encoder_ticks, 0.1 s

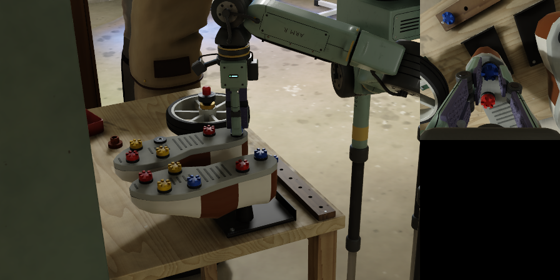R joints -75 109 64 109 62 107 -12, 615 105 152, 0 0 -100, 51 86 0, 23. Torso joints 590. Base. Camera 1219 1278 756, -38 -82 -44, -90 44 -5
1200,3288,2776,3291,2758,3261,1908,23,590,0,0,2048

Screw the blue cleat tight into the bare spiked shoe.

1206,3282,2773,3291,2763,3267,2221,18,591,0,0,2048
